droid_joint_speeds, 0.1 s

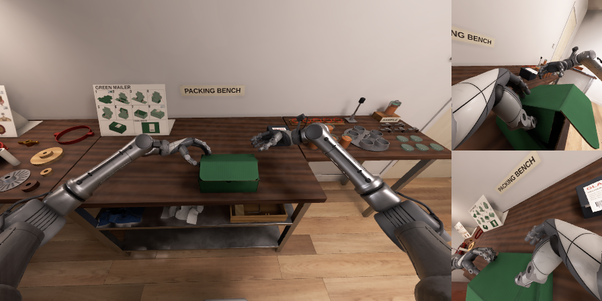R joints 36 44 -22 98 90 -58 60, 685 -154 940, -24 91 -33, 93 12 -35, 80, tips 11 3 134, 25 99 136, 6 99 135, -11 99 131. L joints 40 46 -36 99 106 -44 12, 638 79 907, -33 -76 -57, -84 50 -19, 53, tips 13 -16 134, 25 -85 135, 7 -85 136, -11 -88 132. Torso joints 679. Base. Camera 140 -3 1385, 75 -2 -66, -3 -100 0

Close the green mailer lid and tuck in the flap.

[0.08, -0.04, -0.11, -0.04, -0.17, -0.04, 0.78, 0.23, 0.000, 0.000, 0.000, 0.000, 0.000, 0.000, 0.000, 0.000, 0.000, 0.000, 0.000, 0.000, 0.00, 0.00, 0.00, 0.00, 0.00, 0.00, 0.00, 0.52, 0.000, 0.000, 0.000, 0.000, 0.000, 0.000, 0.000, 0.000, 0.000, 0.000, 0.000, 0.000, -0.001, 0.000, 0.000, 0.00]
